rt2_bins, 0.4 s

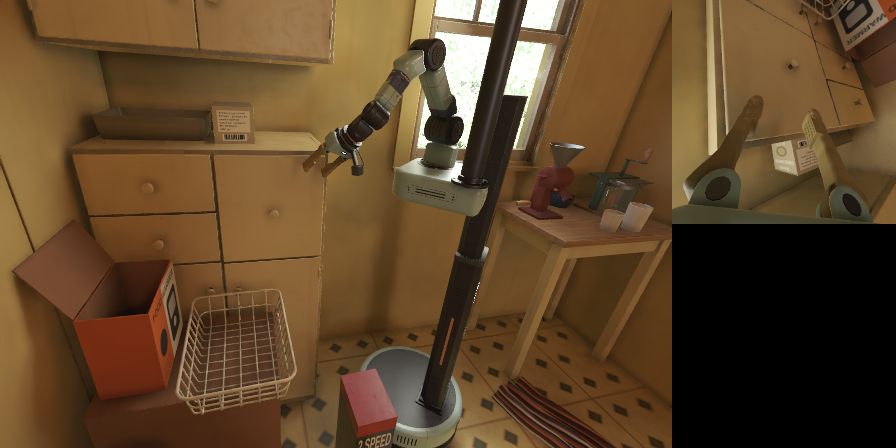R 324 257 1095, 71 0 -70, 35 87 35, 51. Camera -163 990 1326, 45 -79 -41, -85 -52 6

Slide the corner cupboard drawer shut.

0 108 134 137 129 129 128 0
